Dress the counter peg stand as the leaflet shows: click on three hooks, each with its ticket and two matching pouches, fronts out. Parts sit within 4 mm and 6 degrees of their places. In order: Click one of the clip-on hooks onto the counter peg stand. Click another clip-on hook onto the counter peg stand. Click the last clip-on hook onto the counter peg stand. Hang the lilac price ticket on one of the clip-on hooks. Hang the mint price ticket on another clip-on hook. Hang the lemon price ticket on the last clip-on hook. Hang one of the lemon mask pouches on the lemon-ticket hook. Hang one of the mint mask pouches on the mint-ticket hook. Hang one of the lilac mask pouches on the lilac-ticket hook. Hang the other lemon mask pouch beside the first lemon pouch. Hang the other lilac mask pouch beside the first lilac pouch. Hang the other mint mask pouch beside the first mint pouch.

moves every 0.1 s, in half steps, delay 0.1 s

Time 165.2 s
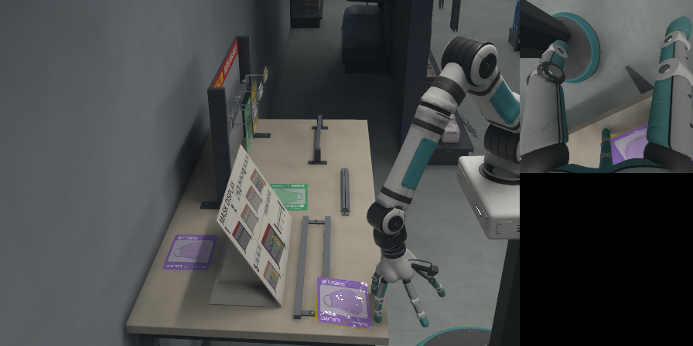C529 R582755544524597498403524508158t500410647i608465633m554573647r447572647l387464629e617612581

R467500506
R465498504r501501500
R465500504m499501500
R467500506
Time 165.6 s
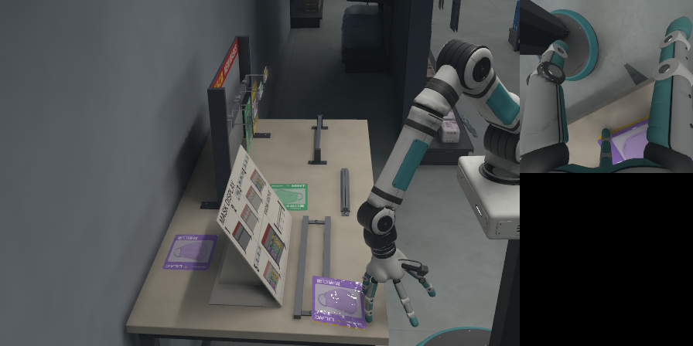C529 R573755544524597498403524508158t500410647i608465633m554572647r447572647l387464629e613615581

R467500506
R467500506r501501499
R467500506r501502499
R469498505
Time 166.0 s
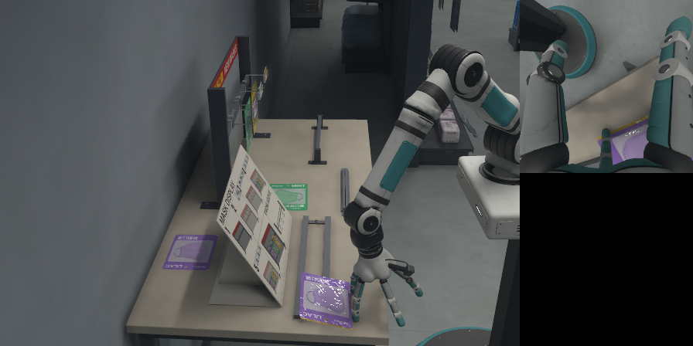C529 R566755545524597498403524508158t500410647i608465633m553573647r447572647l387464629e609618582

R488496503
R506490502
R512472501r499500500
R500458503
